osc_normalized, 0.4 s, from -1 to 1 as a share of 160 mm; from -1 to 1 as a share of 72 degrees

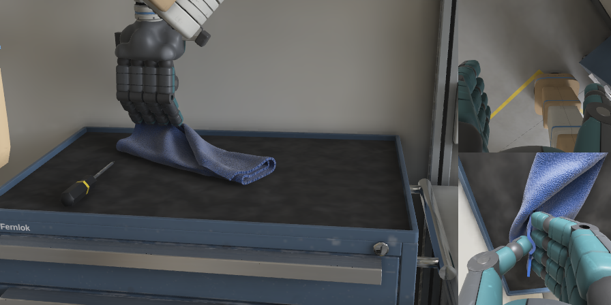R 515 -615 81, 0 -1 -100, -58 81 -1, 0, tips 0 -17 180, 43 5 184, 14 5 184, -14 5 184, -43 5 184. L 652 241 98, 0 0 -100, 0 -100 0, 156, tips 0 97 180, 43 -93 183, 14 -93 183, -14 -93 183, -43 -93 183. Camera -586 -41 407, 79 -53 -32, -56 -82 -3

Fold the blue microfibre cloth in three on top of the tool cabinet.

[-0.054, 0.142, 0.028, 0.002, 0.002, 0.020, 1.00, 0.000, 0.000, 0.000, 0.000, 0.000, 0.000, 0.000, 0.000, 0.000, 0.000, 0.000, 0.000, 0.000, 0.000, 0.000, 0.003, 0.000, -0.002, 0.000, 0.000, 0.000, -1.00, 0.000, 0.000, 0.000, 0.000, 0.000, 0.000, 0.000, 0.000, 0.000, 0.000, 0.000, 0.000, 0.000, 0.000, 0.000]
